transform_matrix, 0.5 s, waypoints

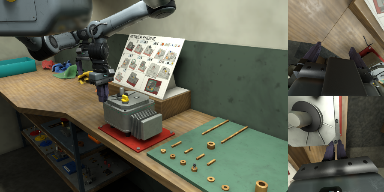R 381 32 144, 0 0 -100, -93 37 0, 13. L 590 229 193, 0 0 -100, 0 -100 0, 94. Base. Camera -512 -499 521, 88 34 -34, 34 -94 -4
right matrix: -0.370 -0.929 0.002 0.381 -0.929 0.370 0.000 0.032 -0.001 -0.002 -1.000 0.144; gripper: 0.013
left matrix: 1.000 0.000 0.000 0.590 0.000 -1.000 0.000 0.229 0.000 0.000 -1.000 0.193; gripper: 0.094
base: 0.000 0.000 0.000

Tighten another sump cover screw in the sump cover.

right matrix: 0.490 -0.872 -0.002 0.373 -0.872 -0.490 0.008 0.032 -0.008 -0.003 -1.000 0.145
left matrix: 1.000 -0.001 0.000 0.590 -0.001 -1.000 0.000 0.229 0.000 0.000 -1.000 0.193
